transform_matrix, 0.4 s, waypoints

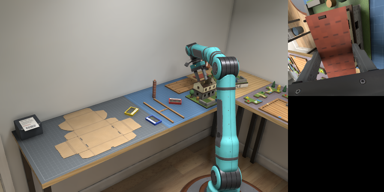R 615 -370 123, -55 0 -83, 83 -1 -55, 63. Base. Camera -553 1078 942, 69 -55 -47, -61 -79 3
matrix: 0.008 0.833 -0.554 0.615 1.000 -0.008 0.002 -0.370 -0.003 -0.554 -0.833 0.123; gripper: 0.063
base: 0.000 0.000 0.000

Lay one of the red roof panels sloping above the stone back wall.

matrix: -0.001 0.834 -0.551 0.614 1.000 0.004 0.004 -0.370 0.005 -0.551 -0.834 0.122; gripper: 0.075
